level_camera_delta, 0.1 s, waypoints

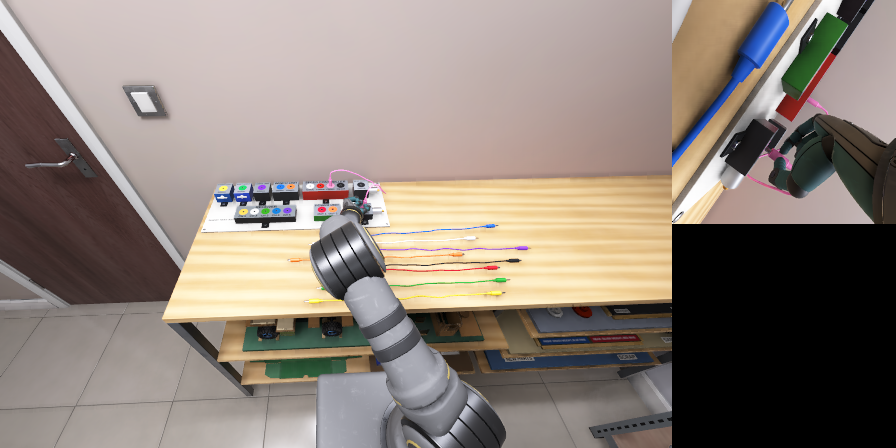R 93 590 644, 74 30 61, -64 2 76, 2, tips 14 28 91, 15 48 92, 5 38 53. Base. Camera 645, 0 73 68, 100 0 0

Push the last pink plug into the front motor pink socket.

R500503501500500500498t502508497i501493497m500499501 B500500500
